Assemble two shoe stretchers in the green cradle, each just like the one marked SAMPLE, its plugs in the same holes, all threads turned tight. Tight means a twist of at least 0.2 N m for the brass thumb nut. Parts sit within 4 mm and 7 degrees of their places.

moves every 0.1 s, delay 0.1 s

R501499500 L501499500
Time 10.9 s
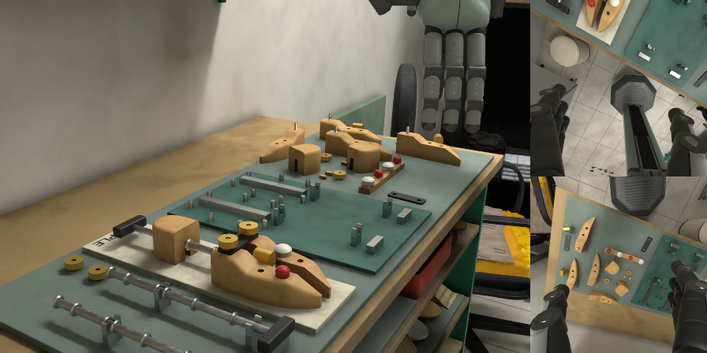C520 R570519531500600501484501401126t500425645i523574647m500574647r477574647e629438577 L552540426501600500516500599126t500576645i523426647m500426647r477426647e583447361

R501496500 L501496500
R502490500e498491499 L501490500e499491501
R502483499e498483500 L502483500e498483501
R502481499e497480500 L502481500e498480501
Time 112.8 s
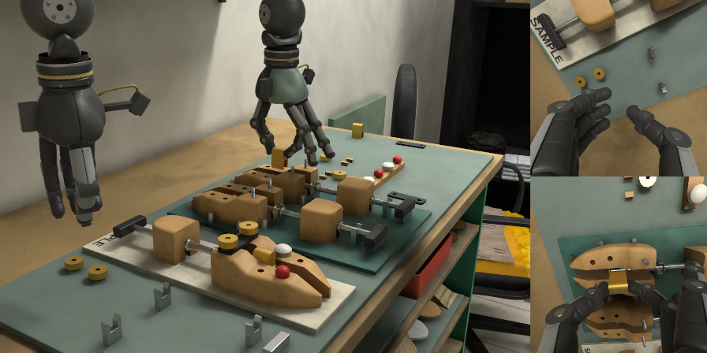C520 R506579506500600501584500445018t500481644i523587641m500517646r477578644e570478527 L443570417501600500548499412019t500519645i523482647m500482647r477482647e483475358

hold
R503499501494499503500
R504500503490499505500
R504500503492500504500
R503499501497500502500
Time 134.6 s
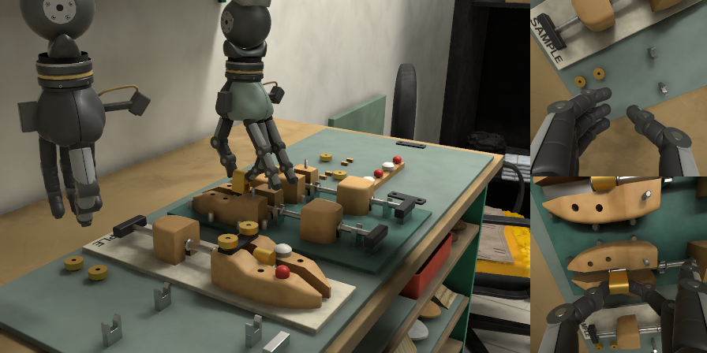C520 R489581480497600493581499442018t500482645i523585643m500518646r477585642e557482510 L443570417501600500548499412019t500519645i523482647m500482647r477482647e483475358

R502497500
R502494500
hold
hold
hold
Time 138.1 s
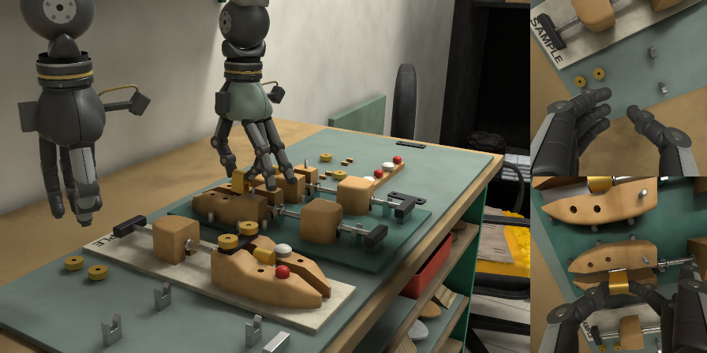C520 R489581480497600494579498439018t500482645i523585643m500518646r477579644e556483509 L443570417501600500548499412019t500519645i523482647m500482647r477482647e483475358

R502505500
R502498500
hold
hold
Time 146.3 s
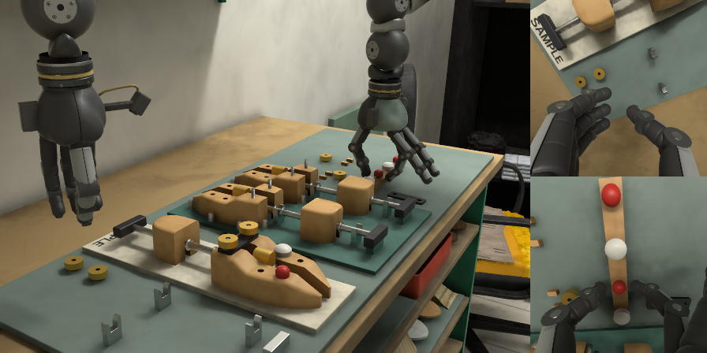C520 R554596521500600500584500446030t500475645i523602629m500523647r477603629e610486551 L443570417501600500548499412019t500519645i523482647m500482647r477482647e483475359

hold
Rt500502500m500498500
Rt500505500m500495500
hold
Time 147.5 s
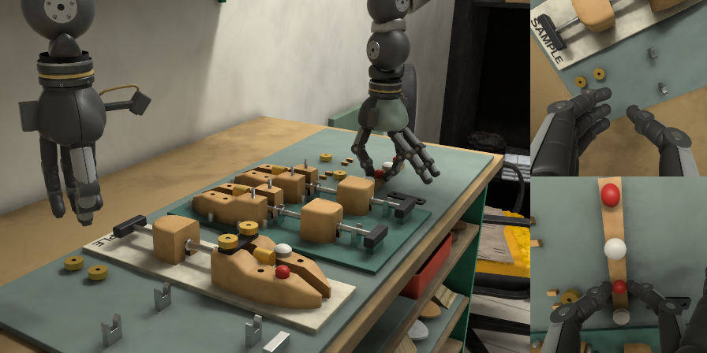C520 R554596521500600500584500446015t500484645i523602629m500516647r477602629e610486551 L443570417501600500548499412019t500519645i523482647m500482647r477482647e483475359

R500489499500505500500i500494505m500486494r500494505
R496477499500511500500t500508497i500494505r500494505e497488498
R486467498500520500500i500494505r500494505e491482496
R475464497500528500500i500493505r500493505
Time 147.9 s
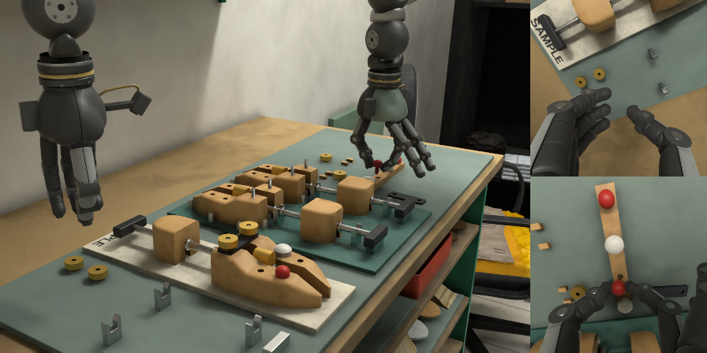C520 R553589521500600500577500436013t500484644i523596635m500514646r477595635e610483551 L443570417501600500548499412019t500519645i523482647m500482647r477482647e483475359

R462469495500536500500i500493505r500493504
R454479494500541499500i500494504r500493504e461494485
R449488494500544499500i500494504r500493504e454492479
R448494494500545500500r500493504e454495476
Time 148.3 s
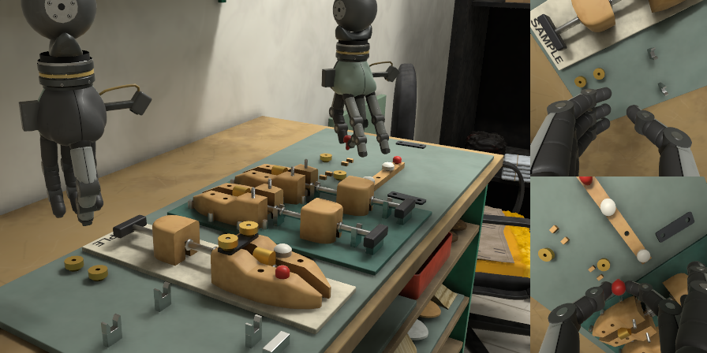C520 R535578520501600500532500405013t500484644i523589640m500514646r477587640e600478547 L443570417501600500548499412019t500519645i523482647m500482647r477482647e483475359

R449498494500544500500r500493504e455505474
R449501494500542501500e455505470
R450505494501537501500e455508466
R455507495501529501500e461512467
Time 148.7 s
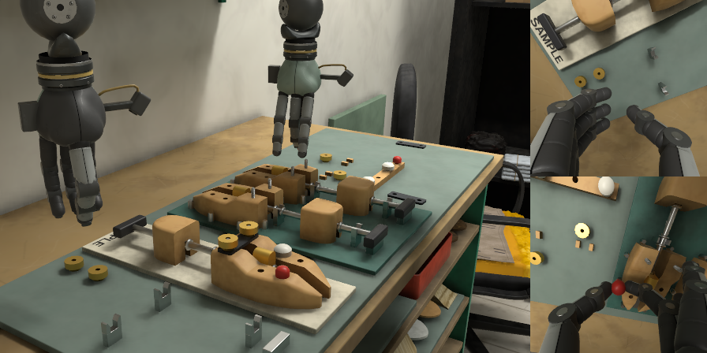C520 R512578518501600500468500405013t500484644i523585642m500514646r477580644e580478536 L443570417501600500548499412019t500519645i523482647m500482647r477482647e483475358

R470514496500519501500
R486516499500510501500
R496511501
R501503501
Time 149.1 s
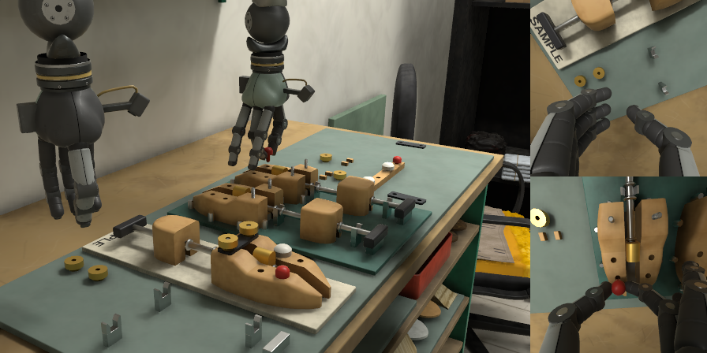C520 R500584516501600500445501416013t500484644i523585643m500514646r477580645e568483526 L443571416501600500548499412019t500519645i523482647m500482647r477482647e483475358

hold
hold
hold
hold
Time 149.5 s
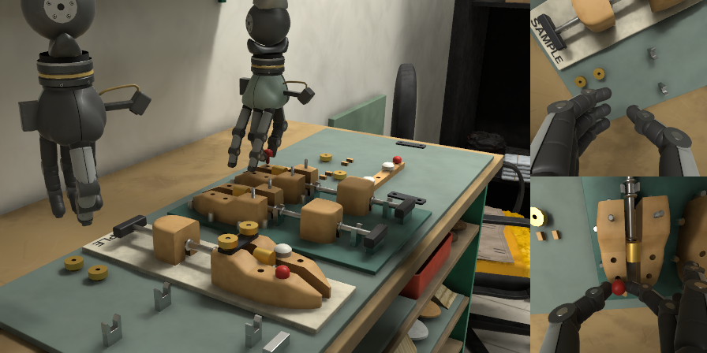C520 R500584516500600500446500416013t500484644i523585643m500514646r477580645e568484526 L443570417501600500548499412019t500519645i523482647m500482647r477482647e483475358

hold
R503499501
hold
hold
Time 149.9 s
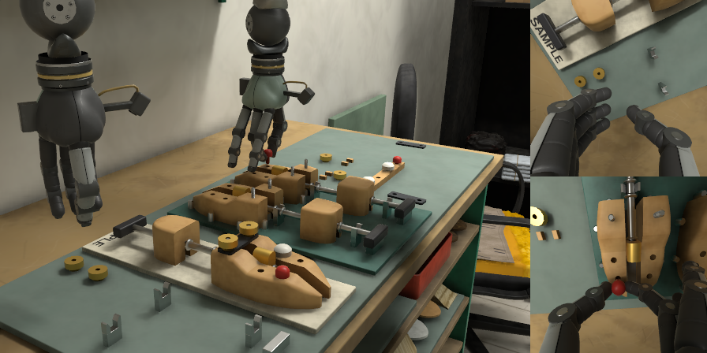C520 R500584517500600500446500416013t500484644i523585643m500514646r477580645e568484526 L443570417501600500548499412019t500519645i523482647m500482647r477482647e483475358

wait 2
R502500500
R502502501
R502503501
R502502500
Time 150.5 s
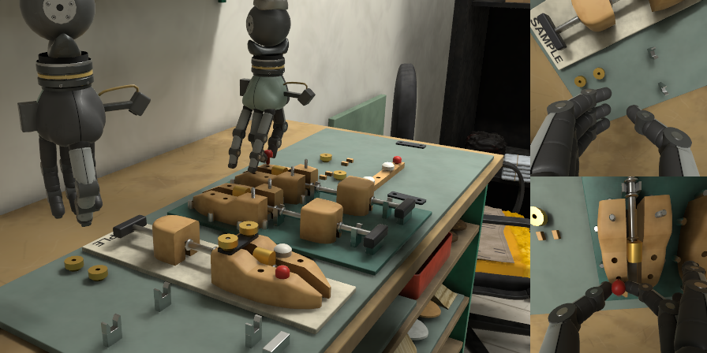C520 R500585517500600500446500416013t500484644i523585643m500514646r477580645e568484526 L443570417501600500548499412019t500519645i523482647m500482647r477482647e483475358

R502502500
R502503500
R502503500
R502502500
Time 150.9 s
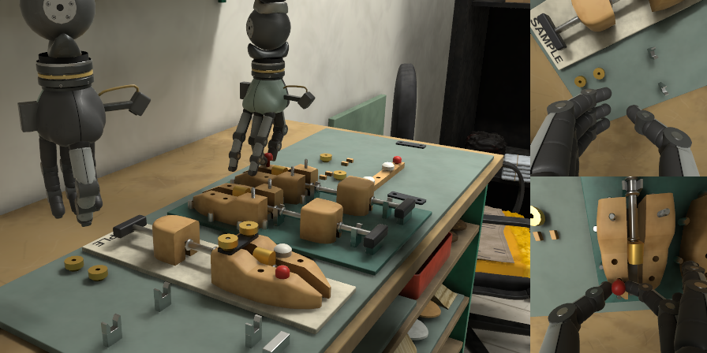C520 R500586517500600500446500416013t500484644i523585643m500514646r477580645e568485526 L443570417501600500548499412019t500519645i523482647m500482647r477482647e483475358

R502502500
R502502500
hold
hold
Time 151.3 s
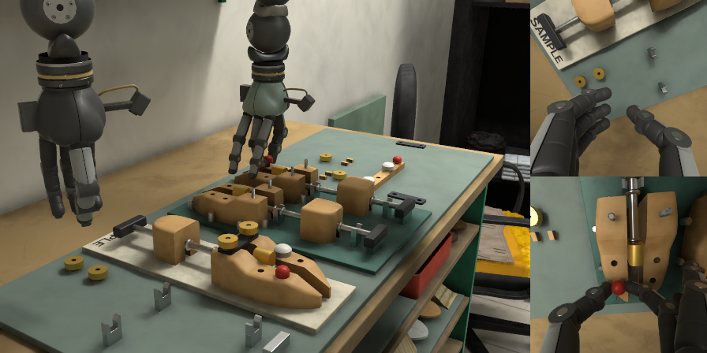C520 R500587517500600500446500416013t500484644i523585643m500514646r477580645e568486526 L443570417501600500548499412019t500519645i523482647m500482647r477482647e483475358

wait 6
Rt500505498m500491497r500499500
Rt500501500m500498500r500499500
Rt500499500m500501500r500501500
Rr500501500
Rt500499500m500500499
Rt500499500m500501500
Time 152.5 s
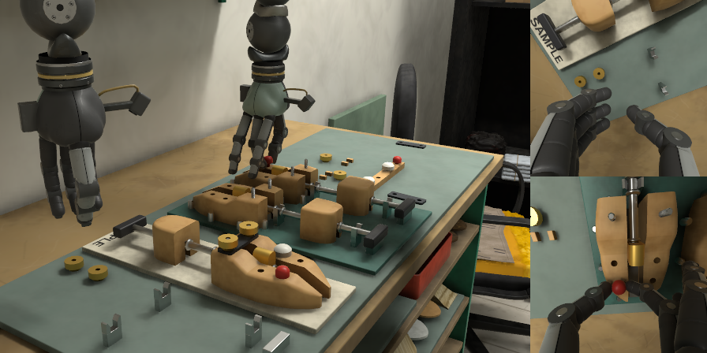C520 R501587517501600500446500416016t500483645i523585643m500516647r477580645e568486526 L443570417501600500548499412019t500519645i523482647m500482647r477482647e483475358

Rt500496500m500503500
hold
Rt500497500i500502499r500503499
Ri500509494r500511493
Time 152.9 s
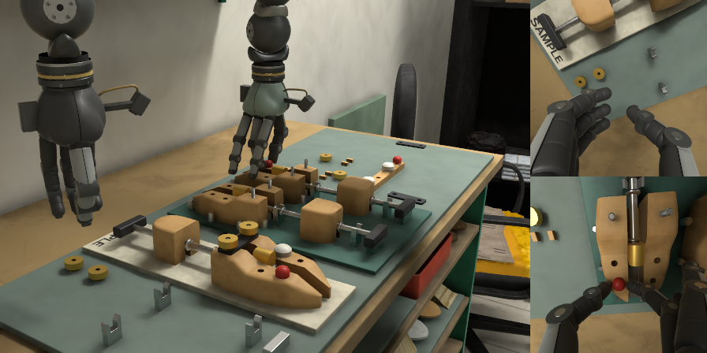C520 R501587517500600500446500416020t500480645i523585643m500518647r477580645e568486526 L443570417501600500548499412019t500519645i523482647m500482647r477482647e483475358

Ri500512491m500501500r500516490
Ri500509493r500514490
Rt500499500i500507495r500512492
Rr500508493
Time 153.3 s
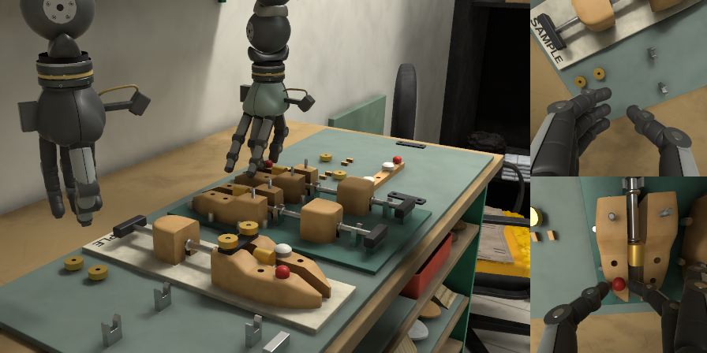C520 R501587517500600500446500416023t500479645i523592638m500520647r477594637e568486526 L443570417501600500548499412019t500519645i523482647m500482647r477482647e483475358

Rr500506495
R502498500t500498500i500504497m500503500
R502495500t500495500i500504497m500505500r500502498
R502490501i500504497
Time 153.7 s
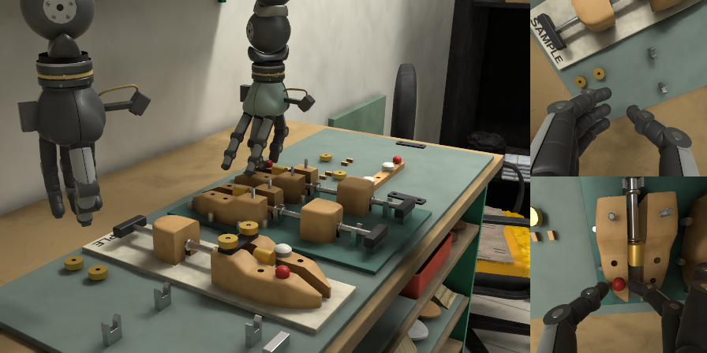C520 R501587517500600500446500416025t500478645i523596635m500520647r477601630e568486526 L443570417501600500548499412019t500519645i523482647m500482647r477482647e483475358

R504482501500499500500i500504496
R512477503500494500500i500504496
R530479507500483500500
R547485512500473500500
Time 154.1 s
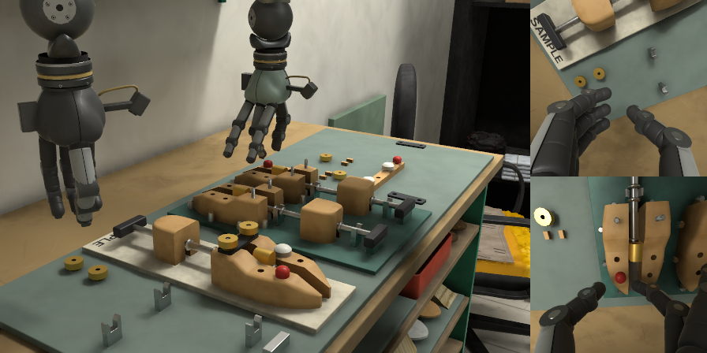C520 R502581517500600500449500414033t500474645i523600631m500525647r477602629e571482528 L443571417501600500548499412019t500519645i523482647m500482647r477482647e483475358

R557491515500464500500
R559495516500458500500e544484527
R558498515500455499500e542487522
R557500514500454499500e544490520
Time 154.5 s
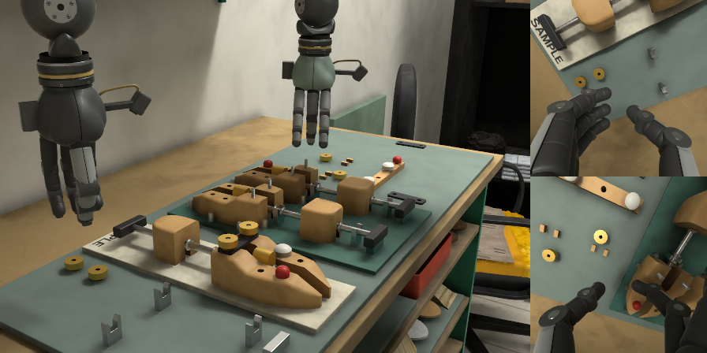C520 R524576523500600501498501400034t500473645i523602629m500525647r477602629e589474541 L443570417501600500548499412019t500519645i523482647m500482647r477482647e483475358

R558503514499454499500e546494518
R555507514499457499500e545498515
R552514513500462500500e542511513
R545520511500469500500e539519512
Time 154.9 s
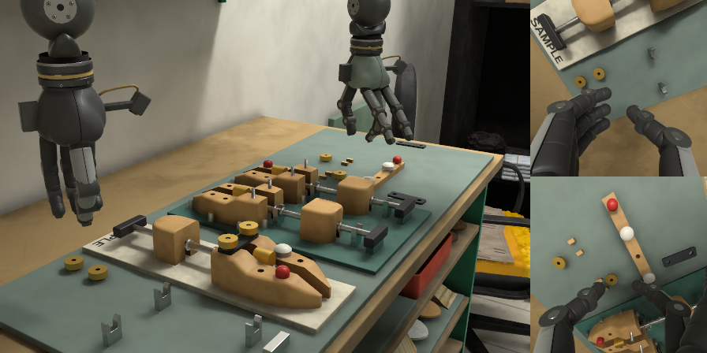C520 R548578529500600500560500420034t500473645i523602629m500525647r477602629e610471549 L443570417501600500548499412019t500519645i523482647m500482647r477482647e483475359

R528524507500480499500e522523508
R512521503500489499500e506521504
R503511500
R501503499501499500500
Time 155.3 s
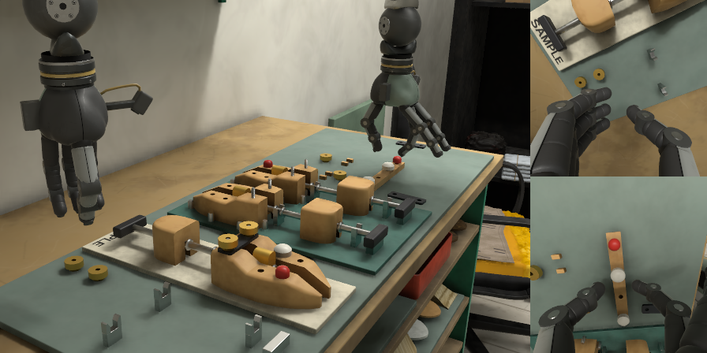C520 R562587532501600499583499445034t500473645i523602629m500525647r477602629e622480553 L444570417501600500548499412019t500519645i523482647m500482647r477482647e483475359

hold
hold
hold
hold
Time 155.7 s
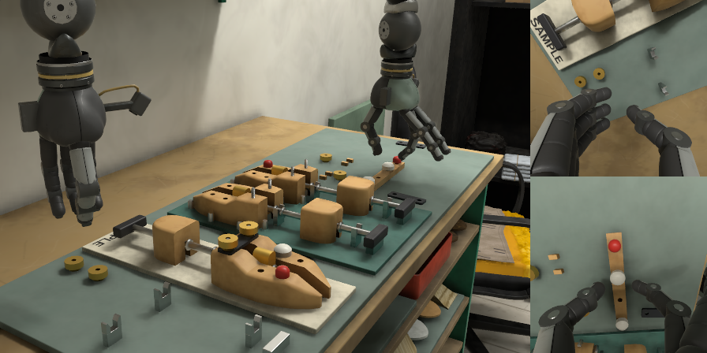C520 R562588532501600500584499446034t500473645i523602629m500525647r477602629e622480553 L443570417501600500548499412019t500519645i523482647m500482647r477482647e483475359

R500499499
R499499499
hold
hold
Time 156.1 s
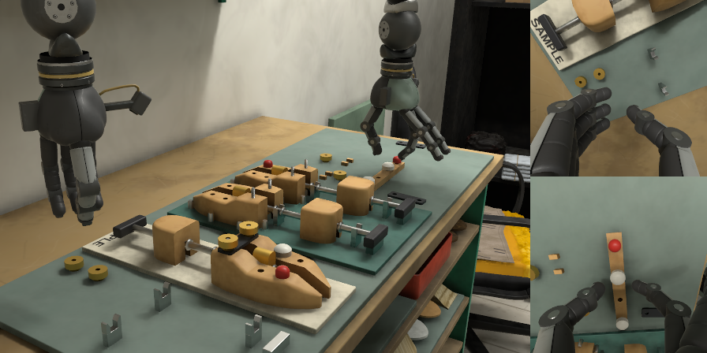C520 R561588532501600500584499445034t500473645i523602629m500525647r477602629e622480553 L443570417501600500548499412019t500519645i523482647m500482647r477482647e483475359

hold
R501508499
R501516499
R501517500
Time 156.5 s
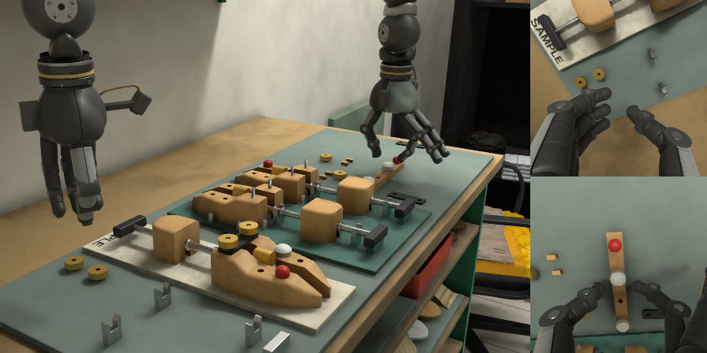C520 R561591532501600500584499445034t500473645i523602629m500525647r477602629e621481553 L443570417501600500548499412019t500519645i523482647m500482647r477482647e483475359

R501514500
R501509500
R501503499
hold
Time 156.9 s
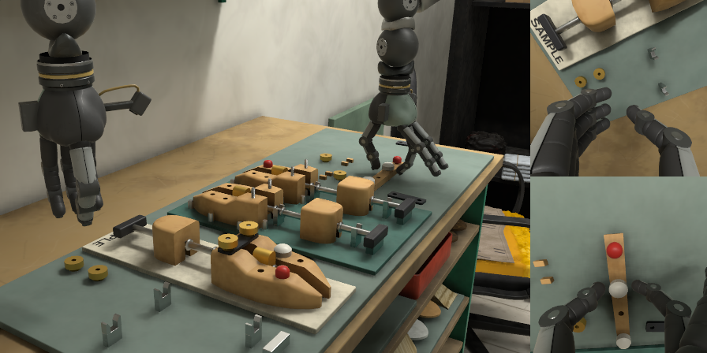C520 R561596532501600500584499445034t500473645i523602629m500525647r477602629e619484553 L443570417501600500548499412019t500519645i523482647m500482647r477482647e483475359

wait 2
Rt500501500m500498500
Rt500505500m500495500
hold
Rm500495500
Rt500504500m500495500
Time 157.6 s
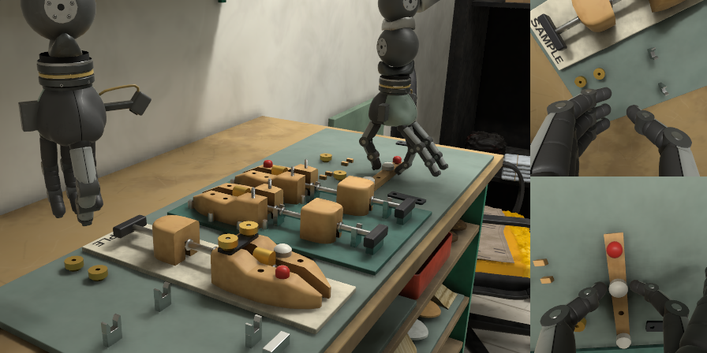C520 R561596532501600500584499445028t500476645i523602629m500521647r477602629e619484553 L443570417501600500548499412019t500519645i523482647m500482647r477482647e483475359

Rt500504500m500495500
Rt500504500m500495500
Rt500501500m500497499
Rt500504499i500497503m500492497r500498502
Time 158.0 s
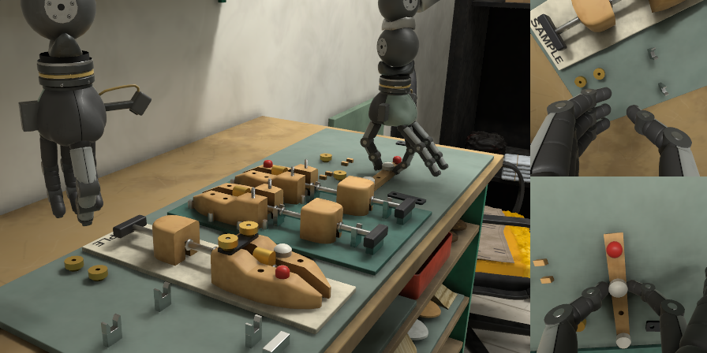C520 R561596532501600500584499445021t500479645i523602629m500518647r477602629e619484553 L443570417501600500548499412019t500519645i523482647m500482647r477482647e483475359

Rt500507497i500495504m500487494r500496504
R501497499499499500500t500508497i500494505m500487495r500494505
R499487498499494500500t500509497i500494505m500487495r500494505
R495475497500487501500i500494505r500494505
